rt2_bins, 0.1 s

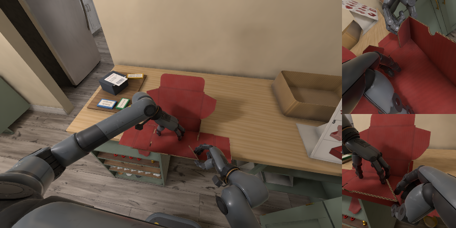R 384 -40 842, 10 64 -76, 99 1 14, 20, tips 17 33 121, 26 70 124, 6 70 122, -13 40 63. L 480 97 818, 3 -1 -100, -5 100 -1, 82, tips 17 2 123, 28 -96 125, 6 -97 124, -13 -40 66. Base. Head 12 50. Camera 123 15 1408, 63 13 -77, 21 -98 0

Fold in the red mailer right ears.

0 129 131 128 128 130 128 250 128 129 129 127 124 128 128 125 129 128 128 128 128 128 128 128 128 128 37 128 128 128 128 128 128 128 128 128 128 128 128 128 128 128 128 128
